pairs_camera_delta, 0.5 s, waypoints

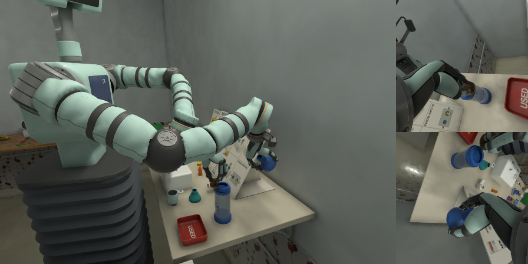R 230 104 675, 75 55 38, -66 52 54, 47, tips 13 9 105, 18 68 105, 3 69 106. L 51 149 636, 4 95 30, -93 -7 37, 5, tips 13 -30 104, 18 -48 105, 3 -46 105. Base. Camera 1403, -4 -95 -30

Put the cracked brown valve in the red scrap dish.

R: position x=+0 y=+0 z=+0 grip=-14 thumb thumb_x=+2 thumb_y=+23 thumb_z=-4 index index_x=-1 index_y=-14 index_z=-2 middle middle_x=+0 middle_y=-9 middle_z=-2 | L: position x=-66 y=+79 z=-18 rotation rx=+0.9 ry=+19.4 rz=+6.2 grip=-5 thumb thumb_x=+1 thumb_y=-10 thumb_z=-3 index index_x=+0 index_y=+7 index_z=-3 middle middle_x=+1 middle_y=+3 middle_z=-2
